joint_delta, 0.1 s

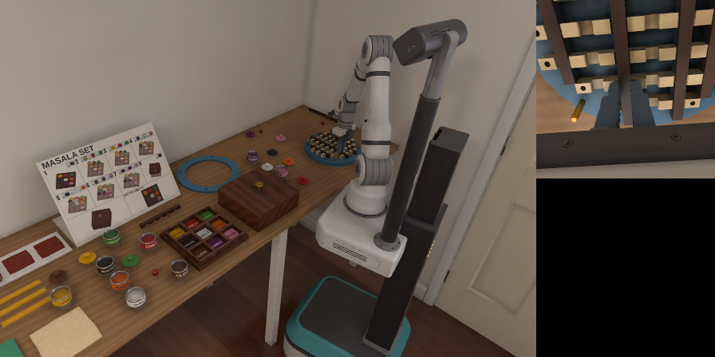R joints 53 22 128 0 30 -38, 306 -322 910, 0 0 -100, -26 -97 0, 11. Torso joints 509. Base. Camera -233 1211 1859, 42 -70 -58, -84 -54 5

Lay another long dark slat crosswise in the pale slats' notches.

R500500500500500500510 B500500500
